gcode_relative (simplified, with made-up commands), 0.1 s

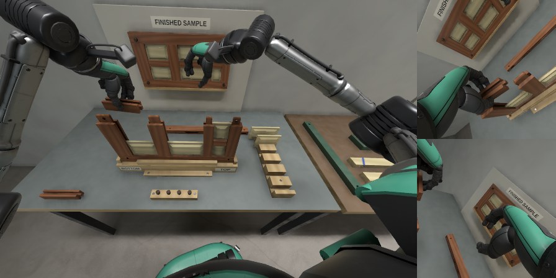R 569 -132 1133, 37 20 -90, 80 42 43, 39, tips 15 20 124, 24 74 125, 7 73 125, -10 40 66, -21 39 60. L 534 95 1095, 6 17 -98, -92 38 1, 21, tips 15 -33 124, 23 -69 125, 3 -69 122, -10 -40 66, -22 -39 60. Base. Head -18 41. Camera 122 -26 1325, 65 -23 -72, -31 -95 3

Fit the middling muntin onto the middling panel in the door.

T2 G91 G1 X-0.6 Y-0.9 Z-5.2 A0.0 B-0.1 C0.7 S6.4
